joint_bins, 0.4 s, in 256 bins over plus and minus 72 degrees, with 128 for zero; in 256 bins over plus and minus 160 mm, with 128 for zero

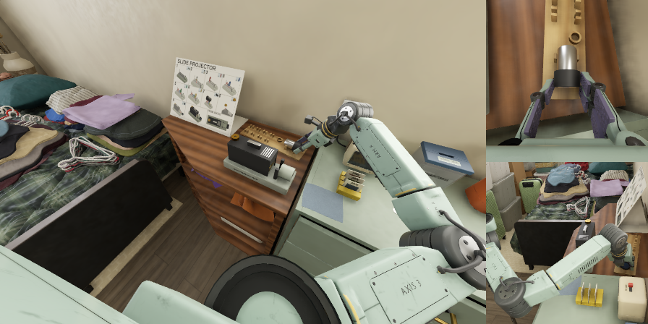R joints 60 85 -76 94 -81 76 -41, 812 -25 864, 27 44 -86, 94 -30 14, 45. Torso joints 591. Camera 231 27 1322, 65 24 -72, 34 -94 0

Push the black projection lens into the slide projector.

128 129 129 128 129 129 128 74 128
